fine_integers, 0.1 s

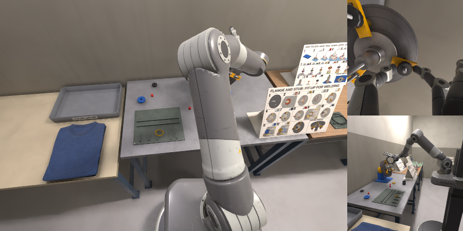R 821 -151 1174, 90 10 -42, 38 29 88, 40, tips 0 -33 176, 30 124 157, 0 30 178, -30 125 157. Base. Head 0 54. Camera 14 157 1694, 59 0 -81, 0 -100 0
82072,-15146,117361,12067,17485,8906,3994,0,-3308,17576,3034,12411,15725,0,3015,17782,-3034,12465,15691,0,0,0,-10,9401

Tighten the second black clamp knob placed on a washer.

82082,-15144,117348,15411,15599,10876,584,0,-1608,17076,3034,11711,16325,0,515,16982,-3034,11765,16291,-6,-3,-1,-8,9396
